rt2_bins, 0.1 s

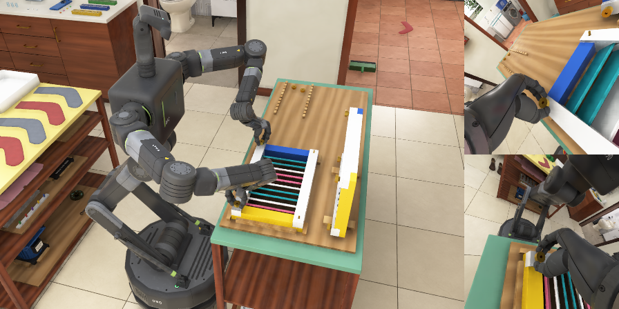R 386 -189 79, 0 0 -100, -91 40 0, 20, tips 15 30 125, 24 64 125, 6 66 126, -10 40 66, -21 39 59. L 385 192 80, 0 0 -100, -47 -88 0, 20, tips 16 -29 125, 24 -65 125, 6 -65 125, -10 -40 65, -22 -39 59. Base. Camera 697 -1221 1171, -23 74 -63, 96 28 -3

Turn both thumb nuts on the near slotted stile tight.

0 128 128 128 129 129 85 245 128 129 128 128 127 128 128 127 128 128 128 128 128 128 128 128 128 127 128 129 86 244 128 128 128 128 128 128 128 128 128 128 128 128 128 128 128 128 128 128
